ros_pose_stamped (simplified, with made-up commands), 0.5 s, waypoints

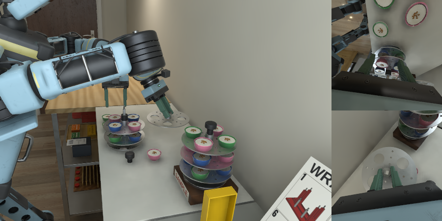R 555 -111 146, 38 -43 -82, -77 -64 -1, 22. L 416 99 125, -13 -47 -87, 97 -26 0, 63. Camera 139 -879 507, 43 82 -37, 89 -45 5
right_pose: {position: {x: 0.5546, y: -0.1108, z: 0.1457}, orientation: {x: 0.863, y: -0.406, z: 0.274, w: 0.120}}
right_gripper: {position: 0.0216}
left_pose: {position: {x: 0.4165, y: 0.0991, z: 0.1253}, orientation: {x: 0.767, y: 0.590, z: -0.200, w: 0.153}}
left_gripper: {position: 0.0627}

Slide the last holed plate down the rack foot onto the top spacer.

right_pose: {position: {x: 0.4528, y: -0.0449, z: 0.1981}, orientation: {x: 0.951, y: -0.067, z: 0.303, w: 0.019}}
right_gripper: {position: 0.0001}
left_pose: {position: {x: 0.4056, y: 0.2020, z: 0.0703}, orientation: {x: 0.781, y: 0.596, z: -0.146, w: 0.110}}
